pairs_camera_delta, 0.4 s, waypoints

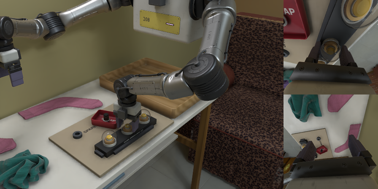R -455 -59 930, -1 88 48, -76 -32 57, 94. L -55 121 1057, -1 88 48, 90 21 -37, 55. Base. Camera 683, 1 -88 -48

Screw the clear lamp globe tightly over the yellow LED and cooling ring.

R: position x=+0 y=+0 z=+0 | L: position x=+0 y=+0 z=+0 rotation rx=-0.3 ry=+28.2 rz=+15.5 grip=-4
